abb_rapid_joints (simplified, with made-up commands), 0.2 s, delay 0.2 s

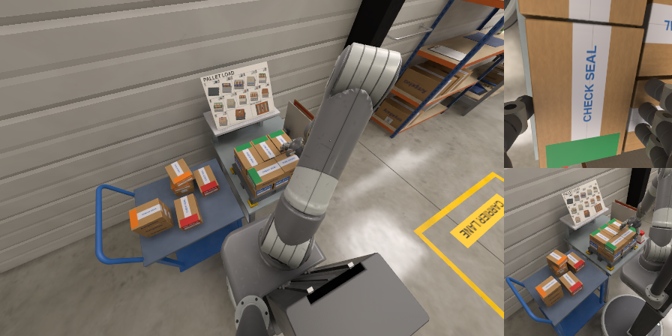R joints 53 33 6 120 25 22 -85, 447 -335 235, 28 1 -96, 96 4 28, 121, tips 0 -73 176, 30 73 178, 0 72 179, -30 72 178. Torso joints 845. Base. Camera 5 127 1002, 51 -24 -82, -42 -91 0
MoveAbsJ [52.5,33.2,5.6,119.9,25.0,22.0,-84.5], v10, fine, tool0;
g_MoveTo 121.3;
Set_thumb [0.0,-73.0,176.3];
Set_index [30.3,72.6,177.9];
Set_middle [0.0,71.6,178.5];
Set_ring [-30.3,72.4,178.3];
Set_torso [844.6];
Set_base [0.0,0.0,0.0];

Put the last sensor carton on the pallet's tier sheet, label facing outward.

MoveAbsJ [48.3,28.5,1.2,118.7,20.8,28.6,-79.8], v200, fine, tool0;
g_MoveTo 120.3;
Set_thumb [0.0,-72.0,176.3];
Set_index [30.3,73.5,177.7];
Set_middle [0.0,72.0,178.5];
Set_ring [-30.3,72.8,178.2];
